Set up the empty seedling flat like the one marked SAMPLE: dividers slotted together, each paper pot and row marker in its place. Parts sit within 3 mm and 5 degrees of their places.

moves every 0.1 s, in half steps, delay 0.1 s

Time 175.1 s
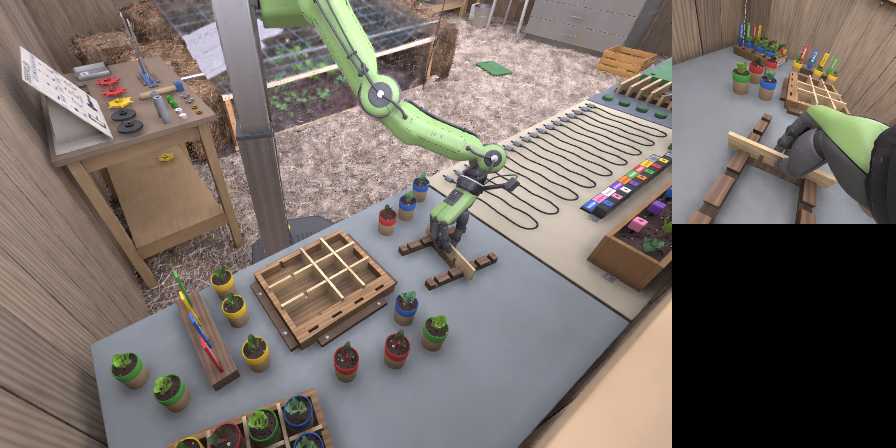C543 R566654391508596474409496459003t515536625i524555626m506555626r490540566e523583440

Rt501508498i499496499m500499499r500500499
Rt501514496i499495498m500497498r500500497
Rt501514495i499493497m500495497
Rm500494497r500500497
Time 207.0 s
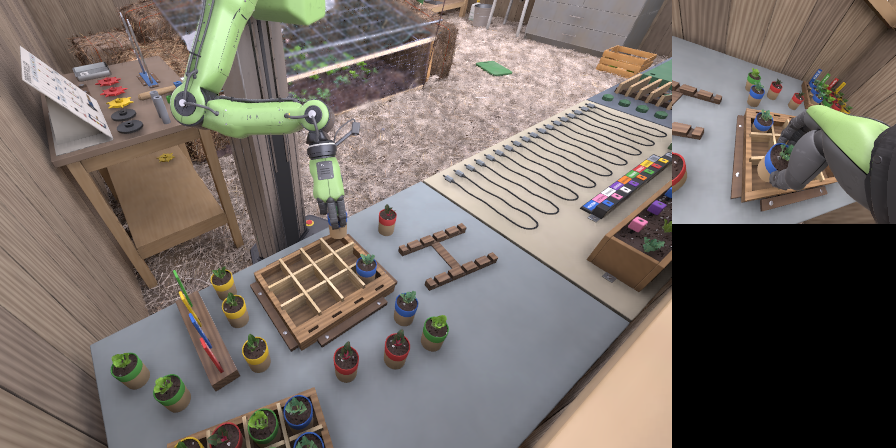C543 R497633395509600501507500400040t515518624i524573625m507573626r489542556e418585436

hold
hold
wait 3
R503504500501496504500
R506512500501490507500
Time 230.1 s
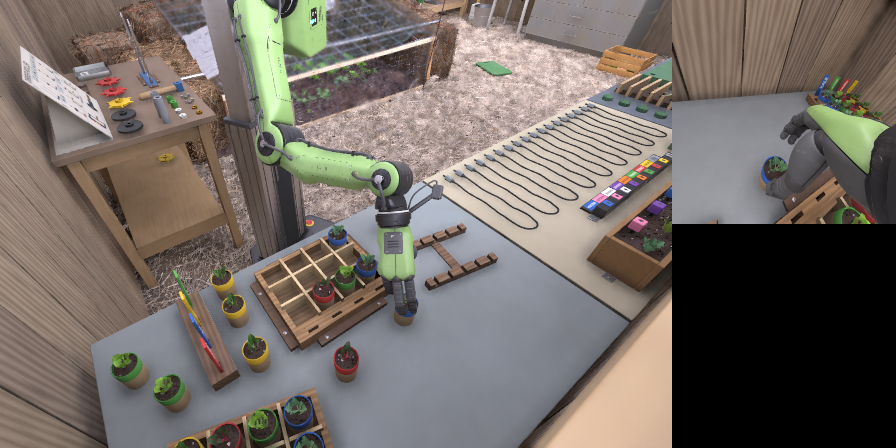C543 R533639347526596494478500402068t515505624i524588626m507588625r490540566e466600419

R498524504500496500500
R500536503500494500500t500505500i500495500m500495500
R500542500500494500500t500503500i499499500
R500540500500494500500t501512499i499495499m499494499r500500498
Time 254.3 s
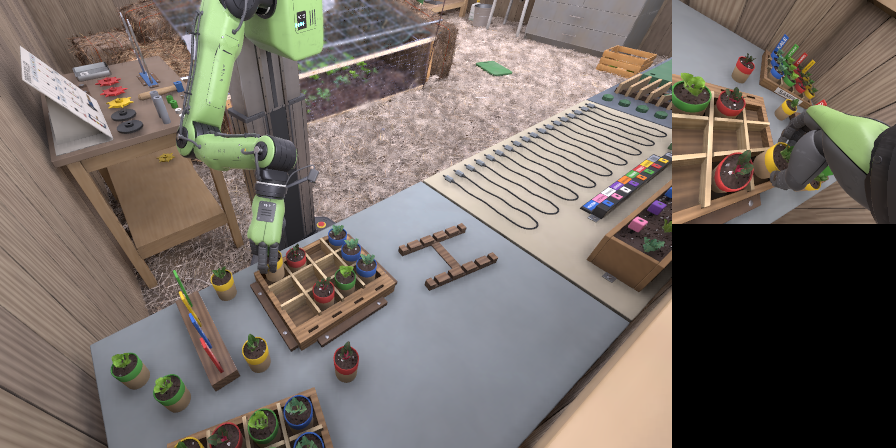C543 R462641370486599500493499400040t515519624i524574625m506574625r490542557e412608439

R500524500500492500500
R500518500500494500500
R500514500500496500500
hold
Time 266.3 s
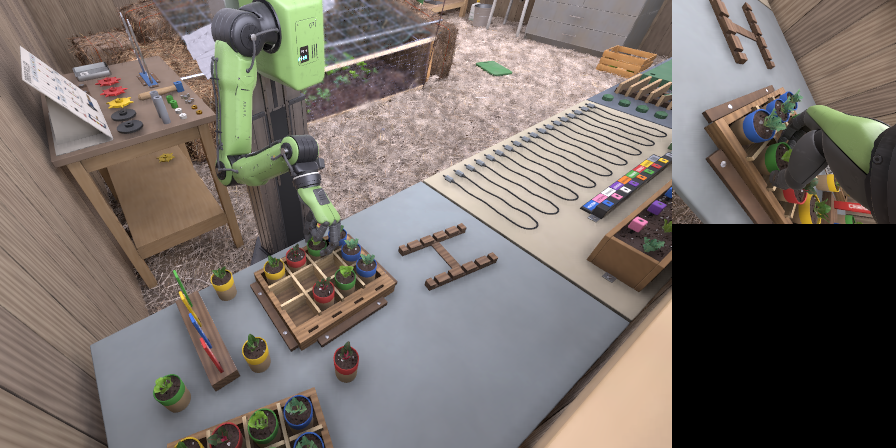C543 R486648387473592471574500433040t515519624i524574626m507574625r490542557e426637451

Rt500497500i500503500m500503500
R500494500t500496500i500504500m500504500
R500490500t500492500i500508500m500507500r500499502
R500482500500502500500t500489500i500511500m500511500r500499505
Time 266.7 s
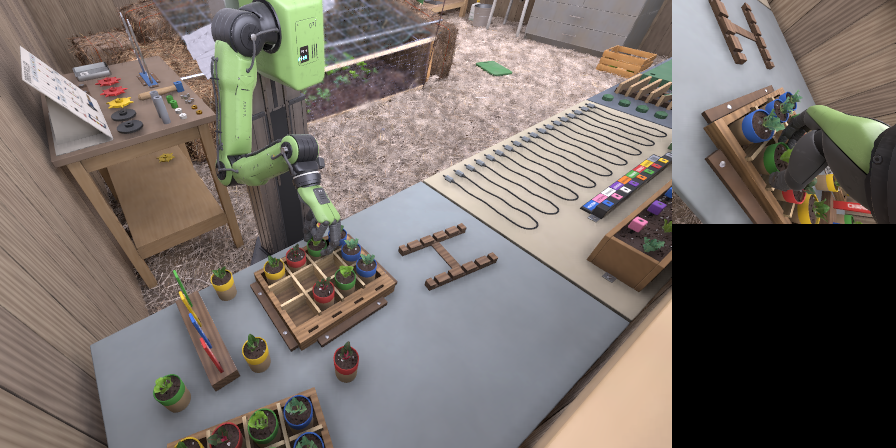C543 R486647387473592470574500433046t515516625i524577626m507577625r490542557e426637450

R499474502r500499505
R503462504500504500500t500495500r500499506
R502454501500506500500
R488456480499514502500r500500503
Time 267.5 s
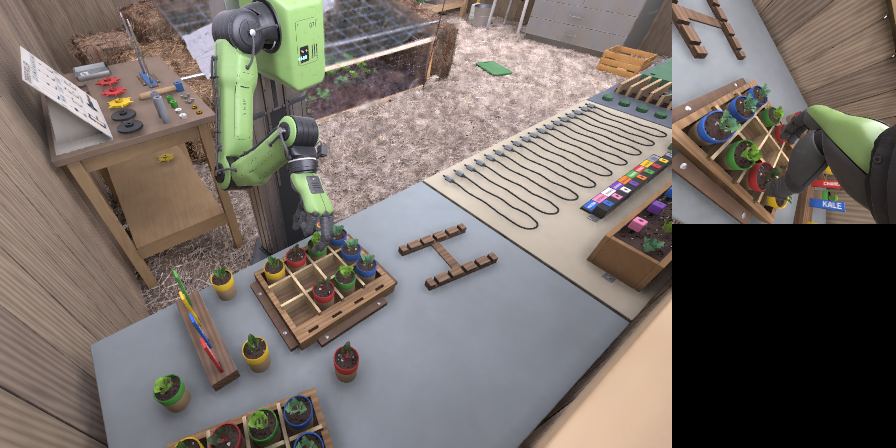C543 R480633378466591477560502420068t515505625i524588626m507588625r490540566e429631436

R424474393501562498500
R419474393498564495500
R416476395494564490500
R415478397491564486500
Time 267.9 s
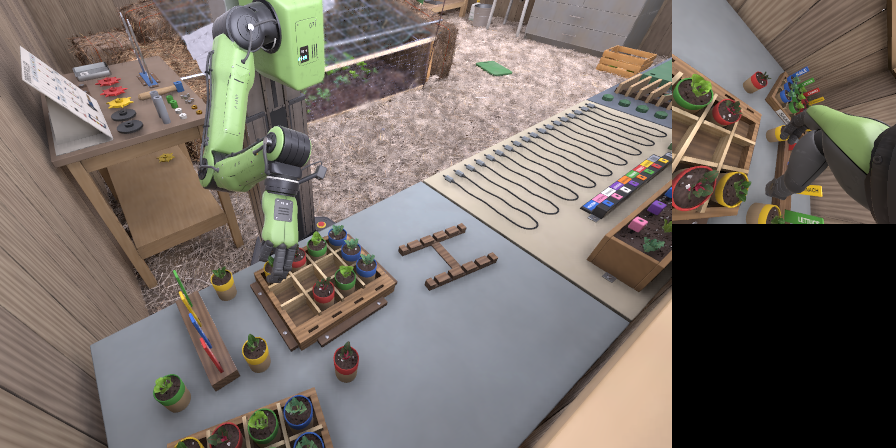C543 R463628356460591495518503402068t515505625i524588626m507588625r490540566e426618420

R414480402489564483500
R417484405486564479500
R417490410484562475500
R418498412478560472500
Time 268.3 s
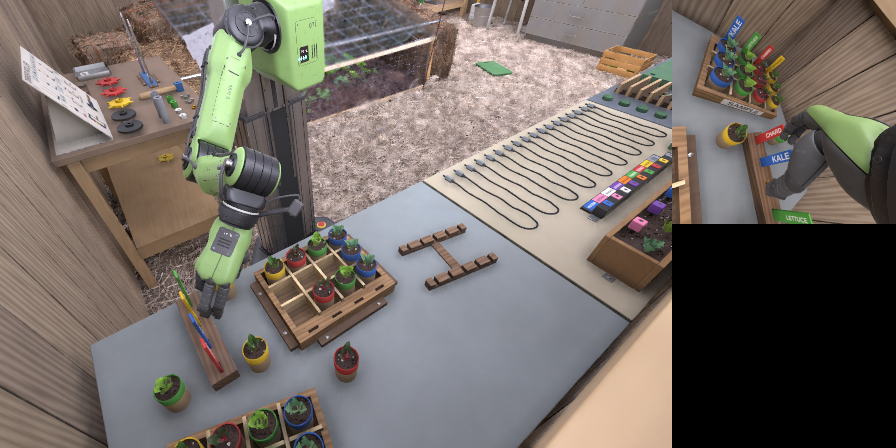C543 R446624335473596506470497405068t515505625i524588626m507588625r490540566e425606410

R418508417475556471500
R425526423473552470500
R437544432473548470500
R458554448474540472500
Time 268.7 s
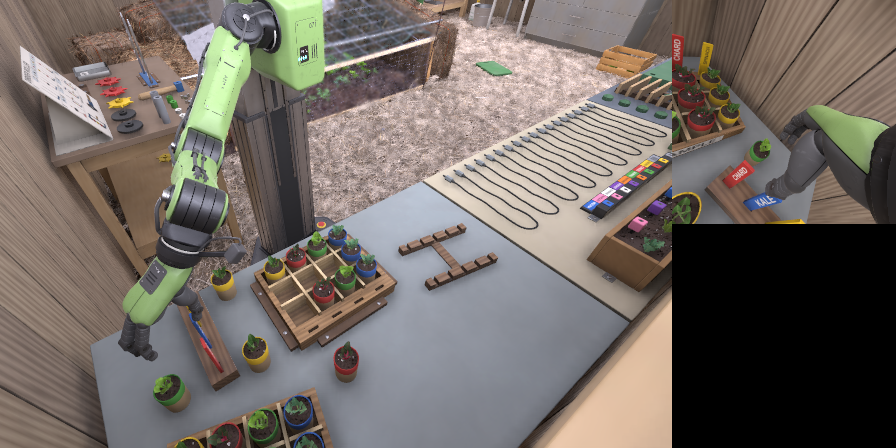C543 R429626316496600497431495427068t515505625i524588626m507588625r490540566e425596405

R480558462475532475500
R496548478481522481500
R501532489488512489500
R502514496494506494500
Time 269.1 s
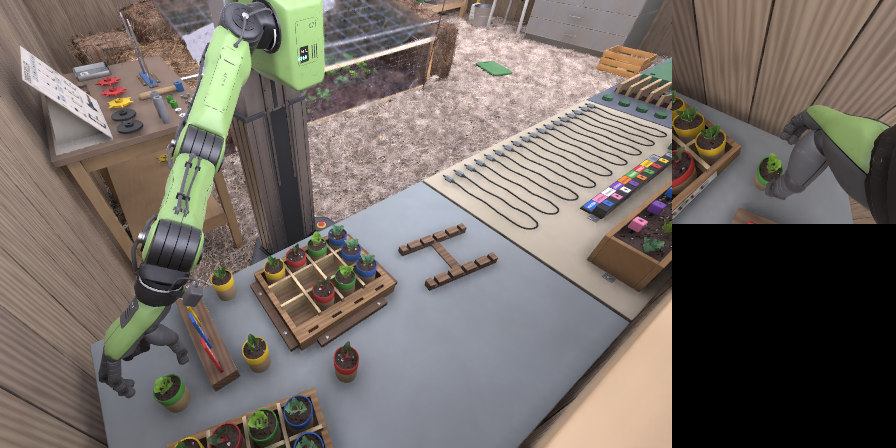C543 R424637307512597480415499447068t515505625i524588626m507588625r490540566e427594403

R500506500
hold
hold
hold
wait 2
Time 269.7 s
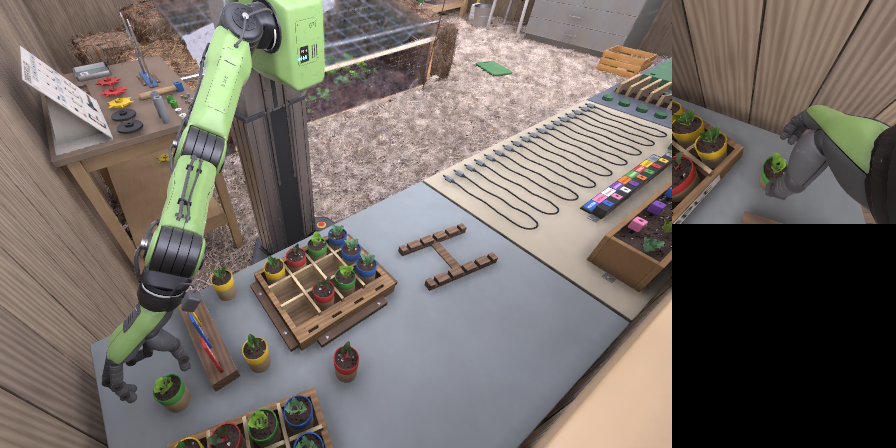C543 R424639306513596477414500450068t515505625i524588626m507588625r490540566e427595404

R502510501500498500500t500504500i500497500m500495500
R504524502
R501536503500496500500t500504500i500497500m500495500
R499542502500494500500t500504500i500496500
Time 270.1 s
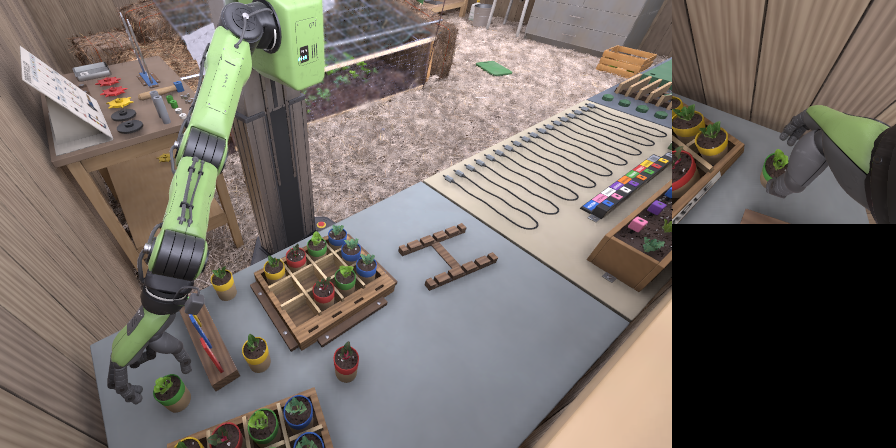C543 R424642306514596477414500449062t515508625i524586626m507584625r490540566e427596404

R500538500500494500500t500502500i499500500
R500528500500494500500t501512499i499495500m499493499r500500498
R500514500t500502500i500499500m500498500r499500500
Rt500510499i500493499m500495499r500500498
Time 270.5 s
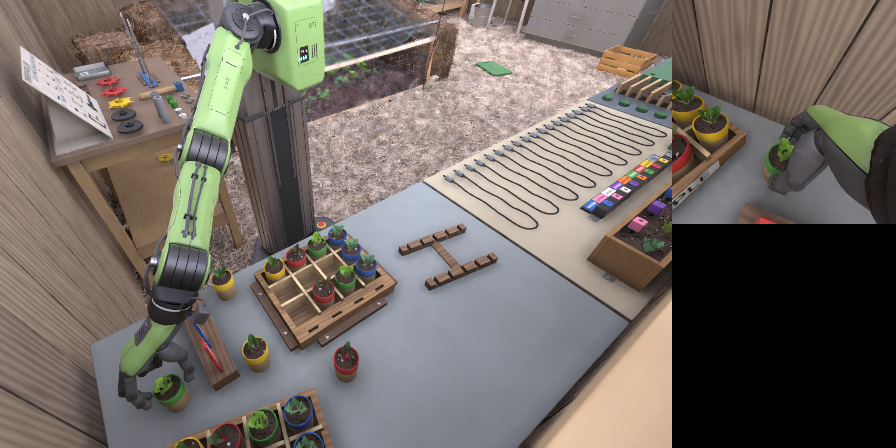C543 R424650306514597478416500445050t515515624i523582626m506579625r490540565e428597404

Rt499495500i500500499m500504500r500500501
Ri500501500m500503500
Rt500494500
Rt500505500i500496500m500495500
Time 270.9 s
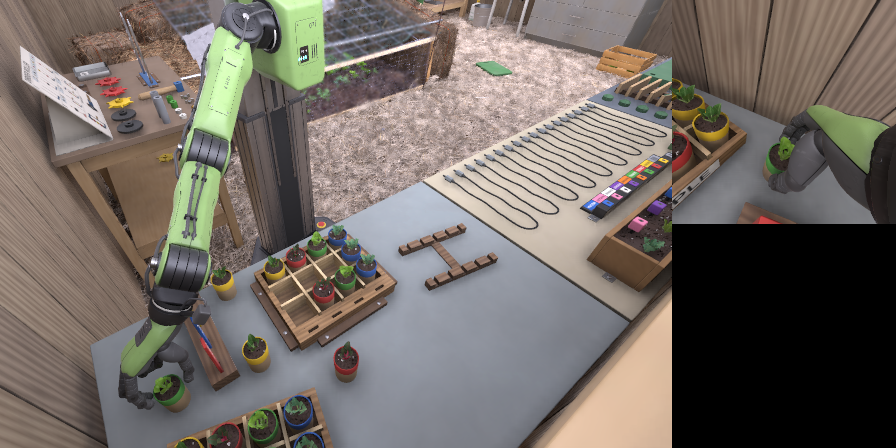C543 R424650306514597478416500445053t515513624i523581625m506581625r490540566e428597405

Rt500506500m500495500
Ri500495500m500495500
Rt500504500i500495500m500495500
Rt500504500i500495500
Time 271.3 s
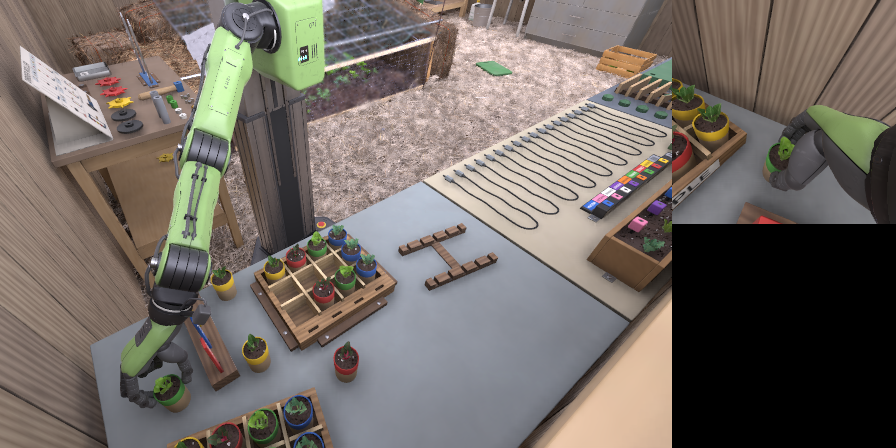C543 R424650306514597478416500445043t515518624i523576625m506576625r490540566e428597405

Rt500499500i500495500m500499500
Rt500503500i500499500m500499500
Rt501508498i500498499m500497499r500500497
Rt501510498
R500494500500502500500t501509499i500496500m500496499r500500497
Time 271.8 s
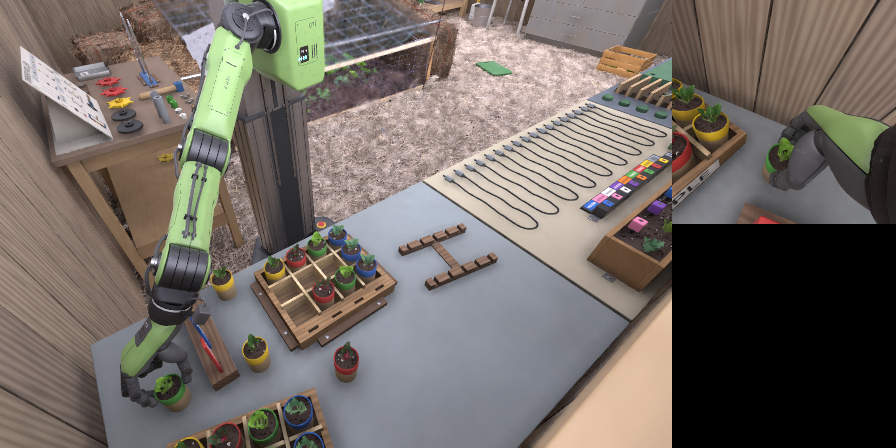C543 R424650306514597478416500445041t515518624i524574625m506574625r490540565e428597405

R500488500r500500497
R500480500500504500500m500495499
R502474501500504500500r500500497
R500462500500504500500
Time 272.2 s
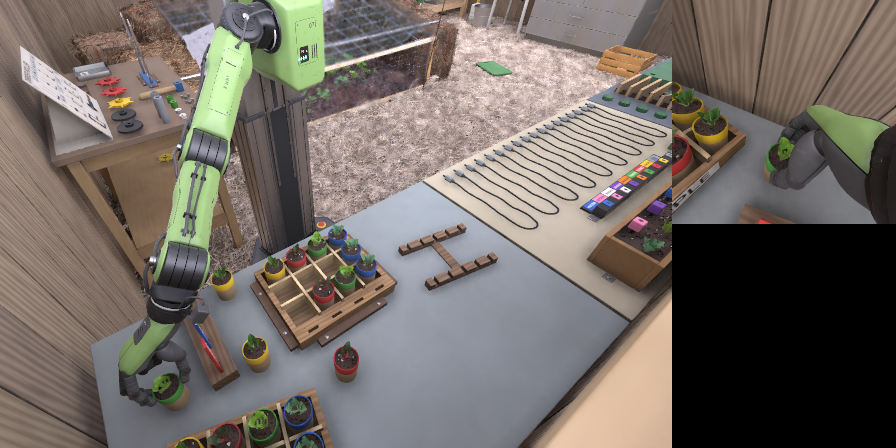C543 R424648306514597478416500446040t515519624i524574626m506574625r490540561e428597404

R499450502500506500500i499496499m500496499r500501497
R504434509500510500500
R510420519502512501500
R521402532500514500500r500501499
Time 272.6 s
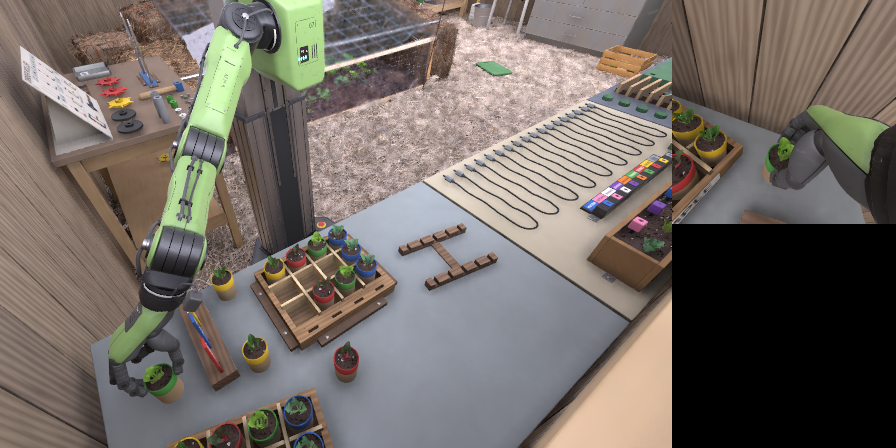C543 R424637307513597477413500451040t515519624i524574626m506574625r490541558e426595404

R534392543500512500500
R550410554499504502500
R566436563498496504500
R585470571498484504500
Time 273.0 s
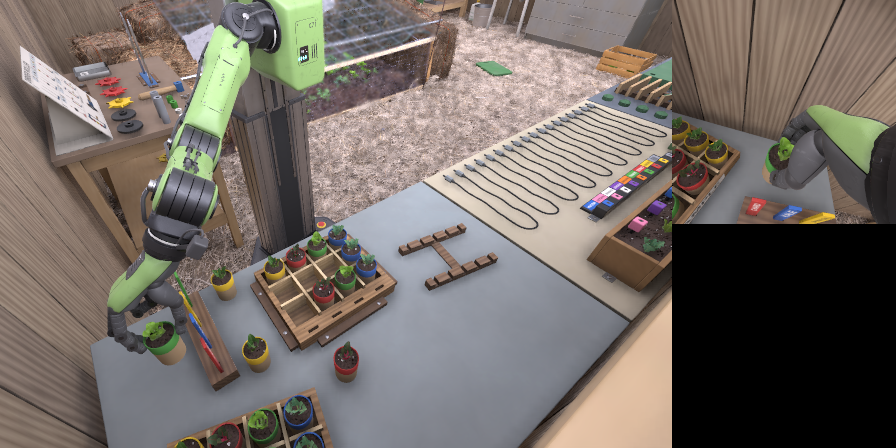C543 R431616315510596476410499457040t515519624i524574625m506574625r490542557e424595404

R597500577499472506500
R601524582499464506500
R600534584500458504500
R598538584501456503500
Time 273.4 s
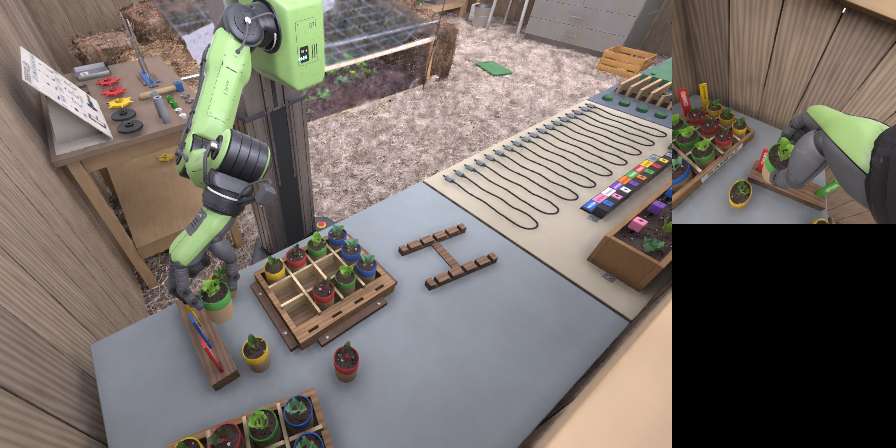C543 R450614332511596475419494442040t515519624i524574625m506574625r490542557e424604410

R591542588502456501500
R588544593503456499500
R585542596505458498500
R584538593509460496500
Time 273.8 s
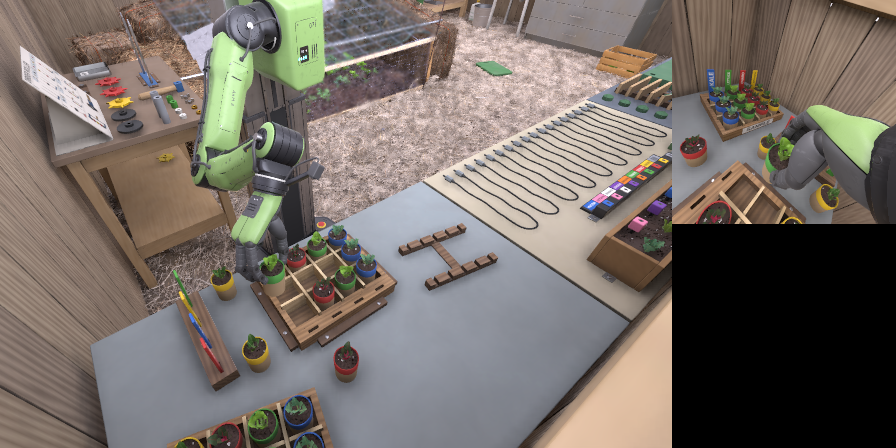C543 R470623351516597480442493419040t515519624i524574625m506574625r490542557e425617419

R583536586510460494500
R574530569507466495500
R560524553506474494500
R545518535504482493500
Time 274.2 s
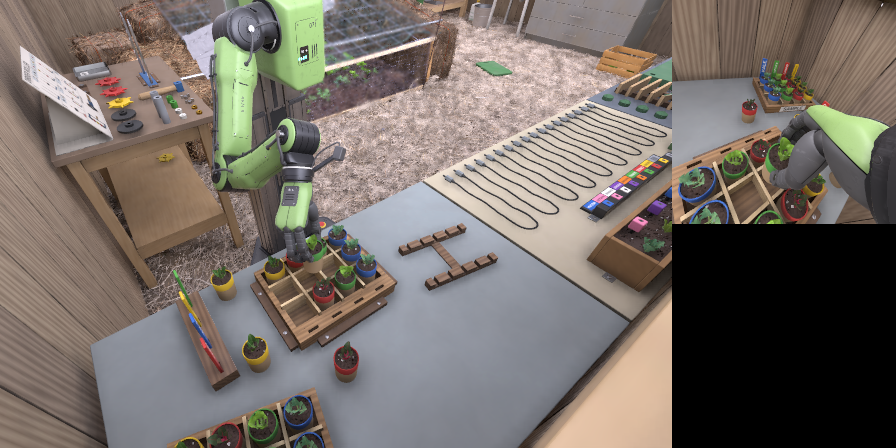C543 R486630369523597491466499406040t515519624i524574625m506574625r490542557e432627430

R530514521503488495500
R518506509
hold
hold
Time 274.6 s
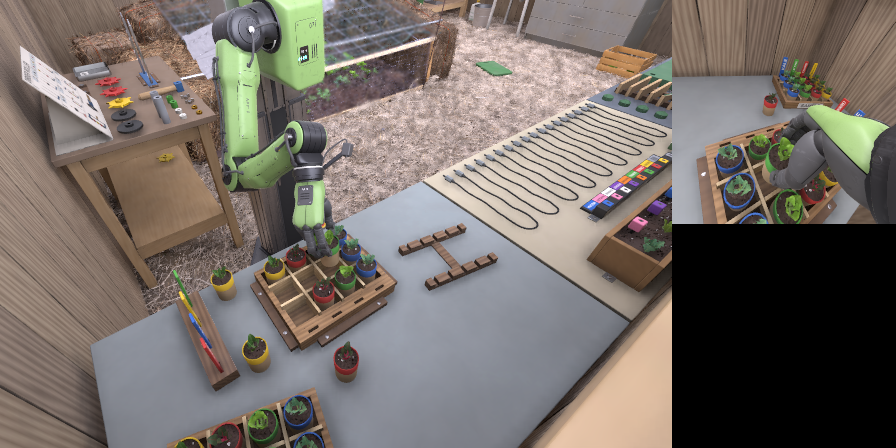C543 R493633375527596495475502403040t515519624i524574625m506574625r490542557e436630434

hold
hold
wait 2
R501504503498492504500
R501512503497486505500
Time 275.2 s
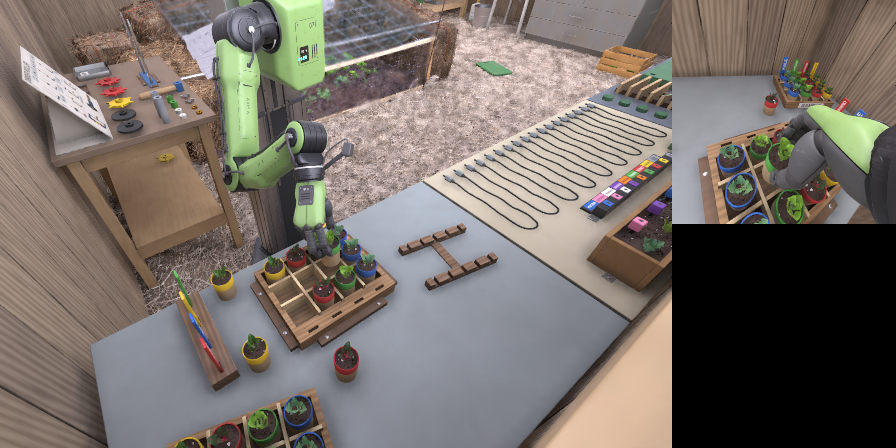C543 R493633375527596495476502403040t515519624i524574625m506574625r490542557e436630434

R501526503498488504500
R502540501499492502500
R500544500
R500542500500496500500
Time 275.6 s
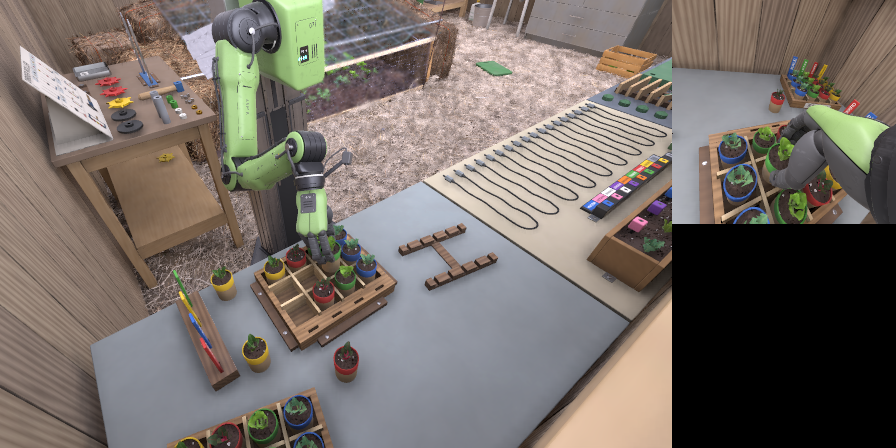C543 R493640375525597496484500401040t515519624i524574625m506574625r490542557e434632437

R500532500
R500526500500498500500
R500518500500498500500
R500512500
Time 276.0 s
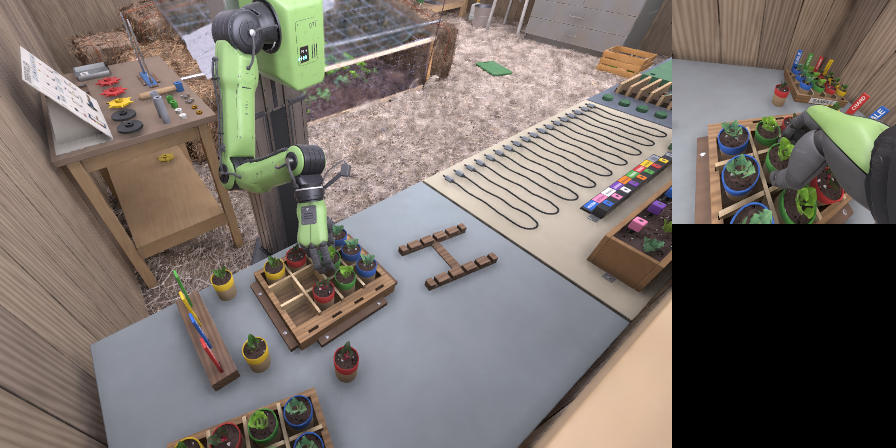C543 R493647375525597497486500401040t515519624i524574625m506574625r490542557e431634441

R499506502
hold
hold
hold
Rt500504500i500498500m500498500
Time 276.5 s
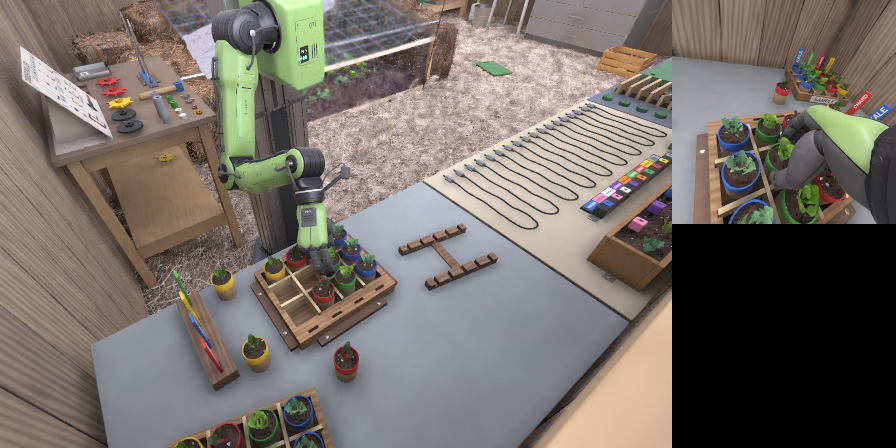C543 R493648375525597497486500401040t515519624i524574625m506574625r490542557e431634442

R501498498t500501500i500500501m500499500
Rt500499500i500502500m500502500
R502498501t500497500i500503500m500503500
R501492503t500496500i500504500m500504500
R500486500t500493500i500508500m500507500r500499502
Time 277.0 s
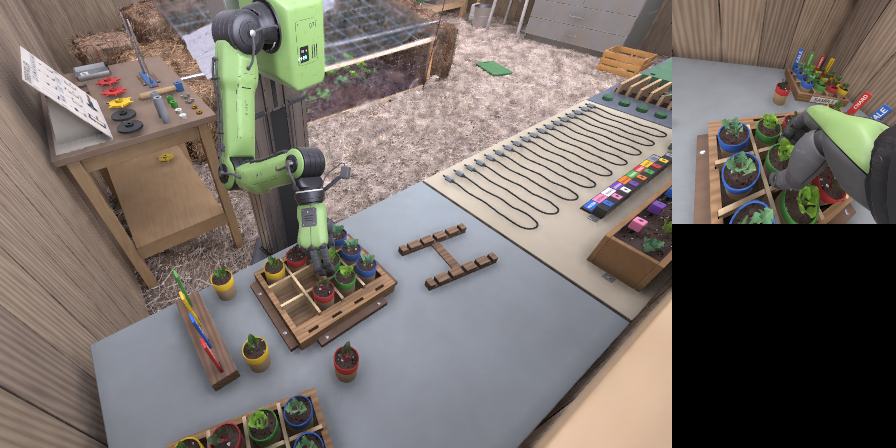C543 R493647375525597497486500401045t515517625i524576626m506576625r490542557e431634441

R500480500500502500500t500489500i500511500m500511500r500499505
R499472502500504500500r500498506
R502456505500504500500r500499506
R500444500500506500500m500502500
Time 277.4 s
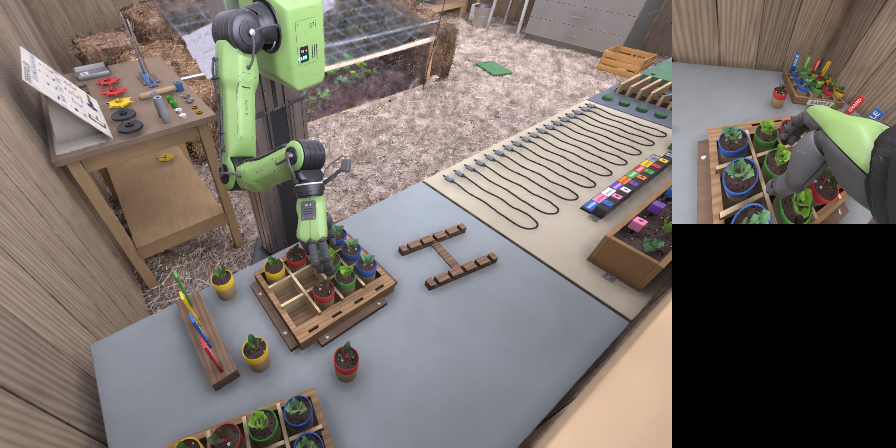C543 R493642375525597496484500401066t515506625i524587626m506587625r490540562e432633440

R484452471498508508500r500500503
R464470435498510517500
R447486405499512522500
R436496391503514524500
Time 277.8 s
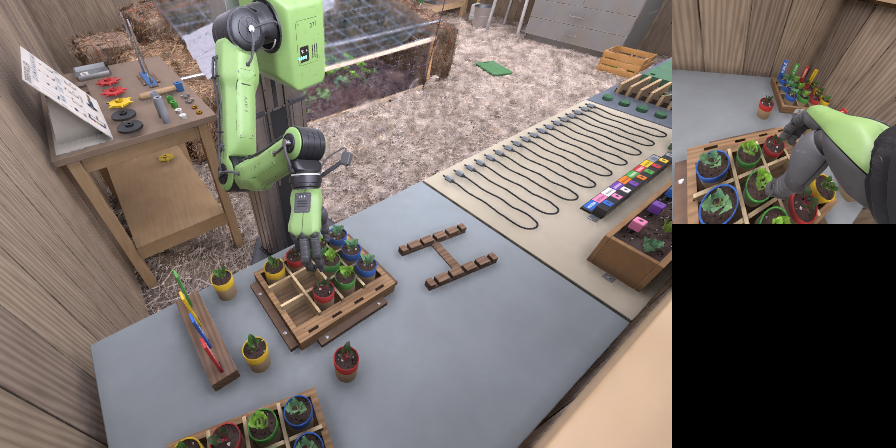C543 R488633366517598494478498402068t515505625i524588626m506588625r490540566e434628431

R430502385504516522500
R426504385504518518500
R426508392505518512500
R429512400503516506500
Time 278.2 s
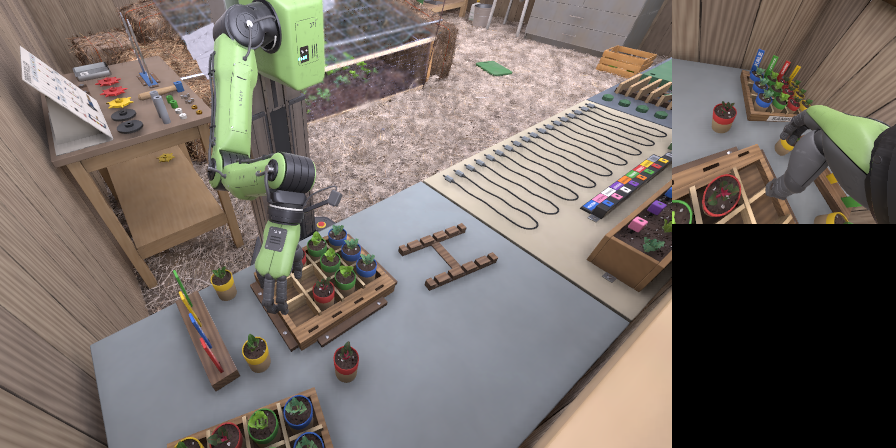C543 R473634342501600497467498406068t515505625i524588626m506588625r490540566e434617419

R438514417503514504500
R450516437502512501500
R467516460501510498500
R480514478499508497500
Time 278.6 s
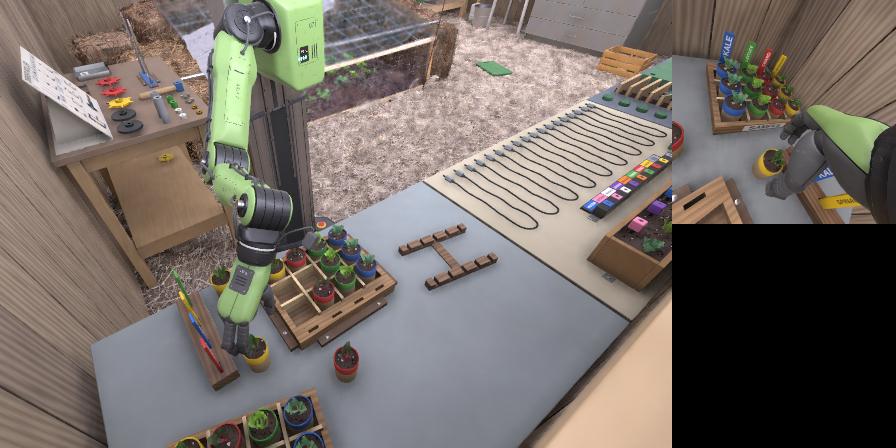C543 R461637325499600500457500410068t515505625i524588626m506588625r490540566e436608411

R490508490
hold
hold
hold
hold
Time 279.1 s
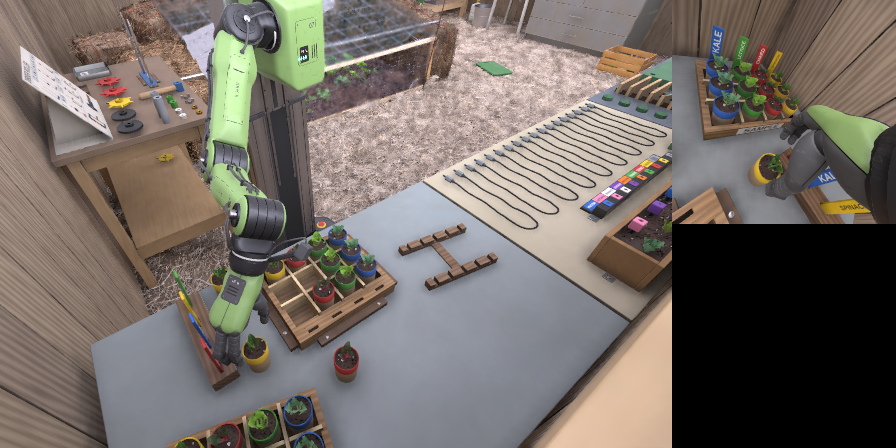C543 R459639323500600500455500411068t515505625i524588626m506588625r490540566e436607410

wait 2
R501512503t500504500i500498500m500495500
R503524504500498500500
R503536504500496500500i500497500m500495500
R500542500500496500500t500504500
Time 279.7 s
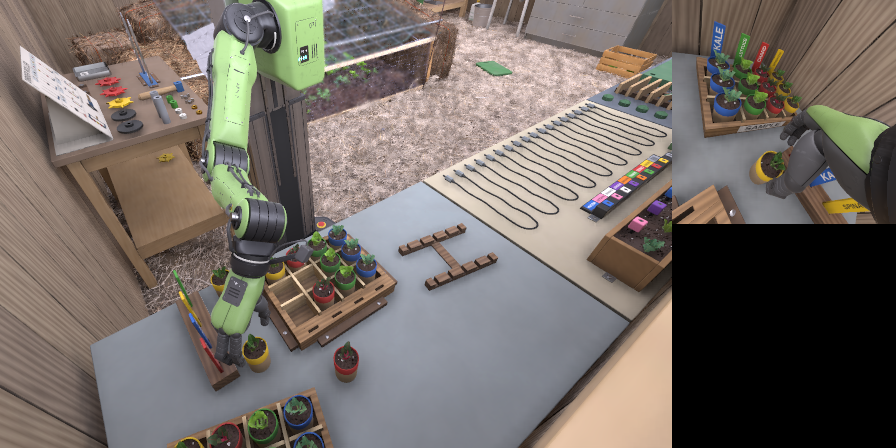C543 R459641323500600500455500411063t515507625i524587626m506584626r490540566e435608410

R500538500500496500500i500497500
R500528500
R500514500500498500500t500500499i500502500m500499500
Rt500505499i500499499m500496499r500500499
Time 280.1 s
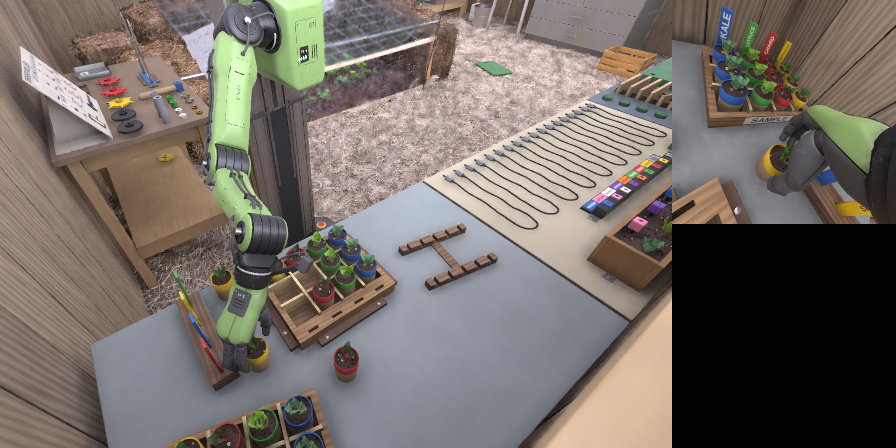C543 R459649323500600500458500409057t515511625i524583626m506582626r490540566e435610412

R502500501t500501500m500499500r500501500
Rt500504500m500498499r500500499
Rt500498500i500499500m500502500r500500501
hold
Rt500504500i500495500m500496500
Rm500495500
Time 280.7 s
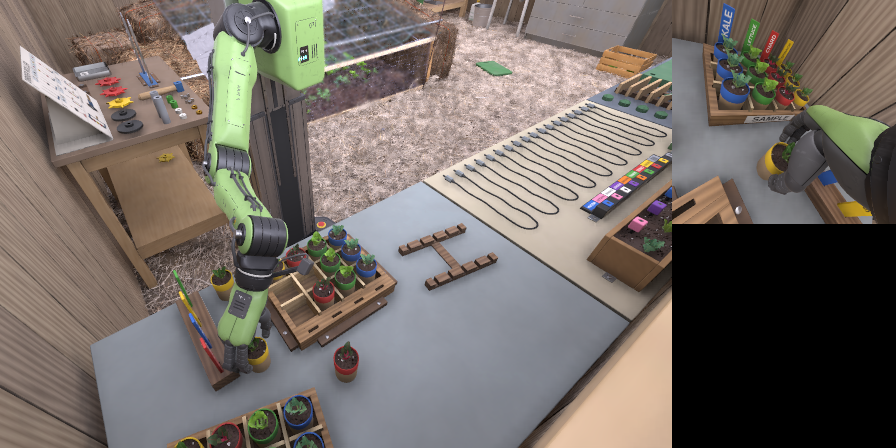C543 R459650323500600500458500409054t515513624i524582625m506581625r490540566e435610412

Ri500495500
Rt500504500i500495500m500496500
Rt500503500m500496500
Rt500503500i500496500m500499500
